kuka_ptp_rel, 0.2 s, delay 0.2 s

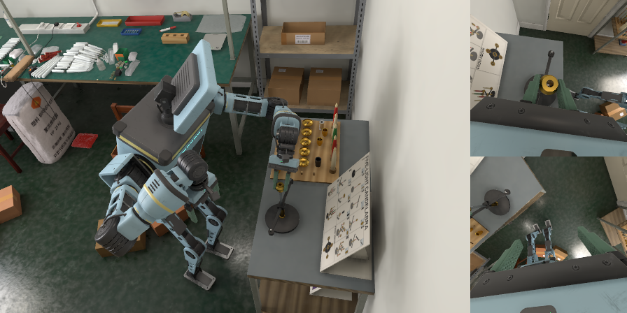R joints 142 51 -83 110 -60 111 -108, 390 -246 413, 0 0 -100, -10 -99 0, 110. L joints 90 33 -57 102 -92 75 161, 518 49 231, 10 -63 -77, -98 -17 1, 33. Torso joints 443. Base. Camera 950 -772 1445, -41 54 -73, 86 49 -12

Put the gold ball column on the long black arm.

L: PTP_REL {A1 -0.35, A2 0.04, A3 -0.14, A4 0.07, A5 -0.26, A6 -0.29, A7 -0.12}
L: GRIP(23.8)
